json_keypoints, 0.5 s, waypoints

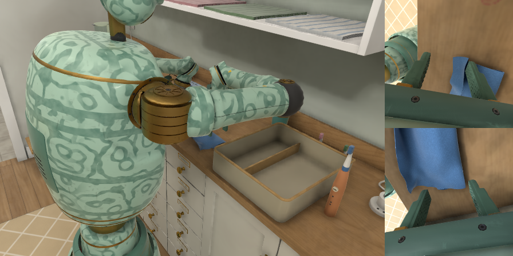R 435 -8 64, 0 0 -100, 100 -4 0, 61. L 389 235 29, -35 3 -94, 93 -8 -35, 58. Base. Camera -200 -707 600, 52 70 -49, 81 -58 3
{"right": {"points": [434.3, -8.2, 183.6, 394.1, -6.9, 63.5, 475.2, -10.0, 63.8]}, "left": {"points": [430.9, 231.3, 142.0, 425.6, 231.2, 16.0, 353.1, 237.8, 42.9]}, "base": [0.0, 0.0, 0.000]}

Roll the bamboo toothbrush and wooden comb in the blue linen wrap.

{"left": {"points": [389.7, 231.8, 144.6, 384.2, 231.7, 18.6, 311.8, 238.3, 45.6]}, "base": [0.0, -0.1, 0.000]}
